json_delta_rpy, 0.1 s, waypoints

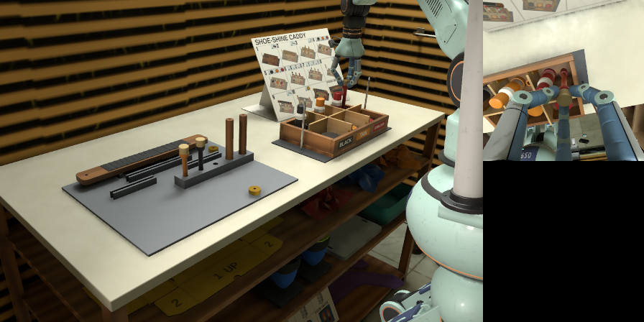R 497 -332 143, 0 0 -100, -69 -73 0, 17, tips 0 -16 146, 15 9 146, -13 8 146. Base. Camera -284 945 527, 64 -64 -43, -70 -71 2

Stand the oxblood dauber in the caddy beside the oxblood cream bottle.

{"arm": {"position": {"x": -0.8, "y": 0.6, "z": -0.7}, "rotation": {"roll": 0.1, "pitch": 0.2, "yaw": 0.4}, "grip": 0.01, "thumb": {"thumb_x": 0.0, "thumb_y": 7.8, "thumb_z": -3.7}, "index": {"index_x": -10.7, "index_y": -6.3, "index_z": -5.7}, "middle": {"middle_x": 9.3, "middle_y": -4.7, "middle_z": -4.6}}, "base": {"forward": 0.3, "left": 0.0, "turn_left": 0.0}}
